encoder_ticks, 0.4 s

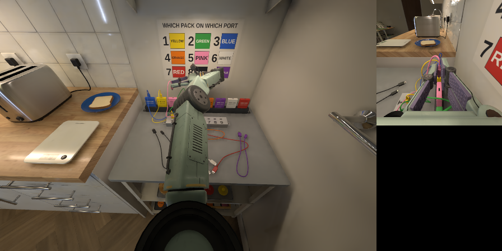R joints -3 105 127 40 -58 -113 73, 914 88 192, 2 97 -23, 100 -2 0, 7. Torso joints 596. Base. Head 1 45. Camera 237 1 529, 71 1 -70, 1 -100 0
2009,3247,3497,2505,1388,762,2878,7,596,0,0,2048,2054,2555

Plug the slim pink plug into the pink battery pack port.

2007,3213,3491,2509,1399,764,2848,0,596,0,0,2048,2053,2555
